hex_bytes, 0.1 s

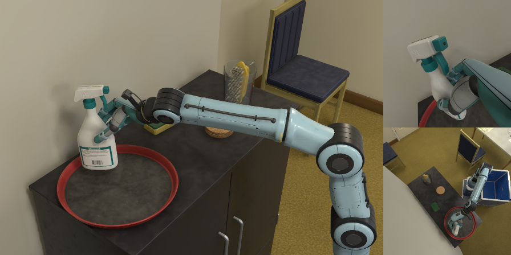R -244 817 1105, -72 67 -16, -22 0 97, 48, tips 18 22 148, 25 88 149, 4 87 149, -15 82 145, -32 84 130. Camera 986, 1 59 81, 100 -2 0

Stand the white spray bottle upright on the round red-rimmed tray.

7B7800844800800800B55800800800800800800800800800800800800800800800
